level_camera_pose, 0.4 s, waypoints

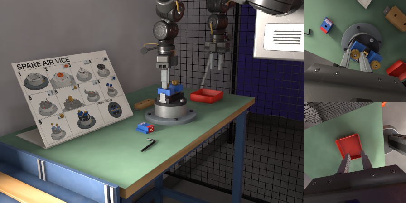R 300 266 1525, 0 100 0, 78 0 -62, 32. L 48 282 1238, -1 100 0, 27 0 96, 27. Base. Camera 427, 0 27 96, 100 2 0
R575566631500600500578500438032 L512570559499600500527500596027 B500500500

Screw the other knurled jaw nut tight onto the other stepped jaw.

R575566631500600500579500438032 L512570559499600500527500596042 B499500500
